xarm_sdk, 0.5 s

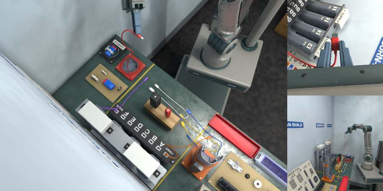R 330 -312 563, 77 37 -52, 33 46 83, 15. Camera 804 -52 1351, -30 -17 -94, -37 93 -5
arm.set_servo_cartesian([330.0, -312.1, 563.2, 122.0, 13.1, 124.0])
arm.set_gripper_position(116)

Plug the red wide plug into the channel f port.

arm.set_servo_cartesian([261.1, -260.3, 530.1, 113.4, 18.8, 128.4])
arm.set_gripper_position(0)
